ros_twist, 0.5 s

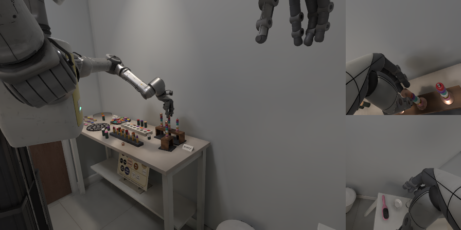R 500 -454 1339, 0 0 -100, 100 0 0, 104, tips 9 -10 133, 25 112 135, 7 113 135, -11 113 131. L 616 362 972, 0 -2 -100, -75 -67 1, 20, tips 16 -33 134, 26 -69 136, 7 -69 135, -11 -46 60. Base. Camera 169 -697 1298, 39 88 -27, 91 -42 -2

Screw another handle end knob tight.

right_twist: {linear: {x: 0.001, y: -0.001, z: 0.000}, angular: {x: 0.00, y: 0.00, z: 0.00}}
right_gripper: {position: 0.104}
right_thumb: {thumb_x: 0.000, thumb_y: 0.000, thumb_z: 0.000}
right_index: {index_x: 0.000, index_y: 0.000, index_z: 0.000}
right_middle: {middle_x: 0.000, middle_y: 0.000, middle_z: 0.000}
right_ring: {ring_x: 0.000, ring_y: 0.000, ring_z: 0.000}
left_twist: {linear: {x: 0.003, y: -0.002, z: 0.001}, angular: {x: 0.01, y: -0.01, z: 1.60}}
left_gripper: {position: 0.022}
left_thumb: {thumb_x: 0.000, thumb_y: 0.002, thumb_z: 0.000}
left_index: {index_x: 0.000, index_y: 0.000, index_z: 0.000}
left_middle: {middle_x: 0.000, middle_y: -0.002, middle_z: 0.000}
left_ring: {ring_x: 0.001, ring_y: 0.005, ring_z: 0.021}
cmd_vel: {linear: {x: 0.000, y: 0.000}, angular: {z: 0.000}}
